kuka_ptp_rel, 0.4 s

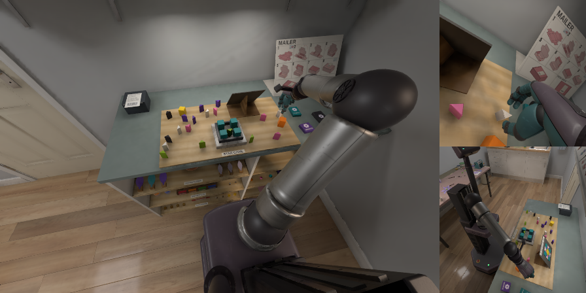R joints 55 31 25 89 -1 27 -19, 557 -312 892, 1 0 -100, 95 -30 1, 31, tips 15 23 125, 24 70 126, 6 70 125, -10 40 66, -21 39 59. Torso joints 542. Base. Head -12 54. Camera 13 137 1418, 57 -12 -81, -20 -98 0

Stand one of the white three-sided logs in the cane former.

PTP_REL {A1 -0.27, A2 1.13, A3 -0.20, A4 0.58, A5 -0.36, A6 -1.03, A7 -0.41}
GRIP(15.7)
SET_thumb({thumb_x 0.0, thumb_y 8.8, thumb_z 0.1})
SET_index({index_x 0.1, index_y -10.0, index_z 0.1})
SET_middle({middle_x 0.0, middle_y -8.3, middle_z 0.0})
